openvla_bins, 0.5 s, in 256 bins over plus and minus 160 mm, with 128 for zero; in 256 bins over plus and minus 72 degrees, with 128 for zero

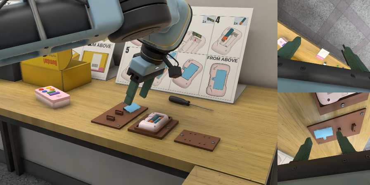R -6 11 834, -32 81 49, -56 26 -79, 62. L -507 -165 683, 1 94 34, -100 -2 10, 110. Camera 1145, -1 -94 -34

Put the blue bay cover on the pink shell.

122 144 137 129 128 128 145 128 128 128 128 128 128 255
